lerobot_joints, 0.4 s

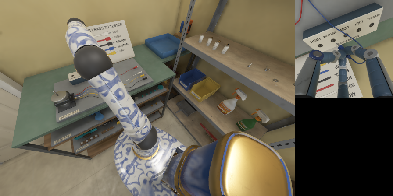R joints 1 27 -25 72 26 58 -50, 660 -147 156, 47 1 -88, 83 34 45, 0, tips 0 -3 138, 10 3 143, -11 2 143. Torso joints 387. Camera -18 91 552, 34 -48 -81, -82 -58 0
{"j1.pos": 0.8, "j2.pos": 27.2, "j3.pos": -25.4, "j4.pos": 72.3, "j5.pos": 25.7, "j6.pos": 58.0, "j7.pos": -50.2, "grip.pos": 0, "thumb_x.pos": 0.0, "thumb_y.pos": -3.3, "thumb_z.pos": 138.3, "index_x.pos": 10.1, "index_y.pos": 2.5, "index_z.pos": 142.7, "middle_x.pos": -10.6, "middle_y.pos": 2.1, "middle_z.pos": 142.9, "t1.pos": 387.2}

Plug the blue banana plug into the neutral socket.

{"j1.pos": -4.2, "j2.pos": 26.6, "j3.pos": -22.5, "j4.pos": 78.2, "j5.pos": 33.3, "j6.pos": 40.7, "j7.pos": -40.5, "grip.pos": 13, "thumb_x.pos": 0.0, "thumb_y.pos": 8.8, "thumb_z.pos": 129.7, "index_x.pos": -18.5, "index_y.pos": -10.3, "index_z.pos": 118.3, "middle_x.pos": 18.2, "middle_y.pos": -10.3, "middle_z.pos": 118.3, "t1.pos": 387.1}
